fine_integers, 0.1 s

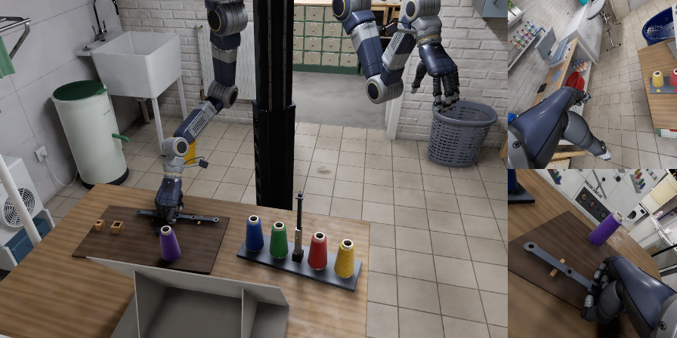R 318 -475 887, 1 -1 -100, 90 -43 2, 21, tips 17 22 106, 17 73 107, 7 43 74, -10 40 66, -21 39 59. L 514 233 1295, 0 0 -100, -100 0 0, 96, tips 15 12 123, 21 -106 124, 4 -106 125, -13 -107 122, -28 -104 102. Base. Camera 1337 -452 1756, -80 19 -57, 26 96 -4
31800,-47455,88690,26475,16668,146,2137,1711,2150,10594,1667,7259,10742,670,4316,7382,-1012,4035,6606,-2109,3933,5945,51409,23274,129544,22202,-22201,-23,9600,1503,1198,12309,2112,-10565,12424,401,-10619,12530,-1256,-10691,12154,-2816,-10436,10223,0,0,0

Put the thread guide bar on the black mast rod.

31765,-47495,88682,26471,16659,136,1753,1710,2550,10594,1667,6859,10742,671,4317,7392,-1016,4038,6614,-2158,3937,5972,51395,23272,129550,22205,-22202,-11,9600,1501,1198,12309,2112,-10565,12424,401,-10619,12530,-1257,-10691,12154,-2817,-10436,10223,-17,4,0
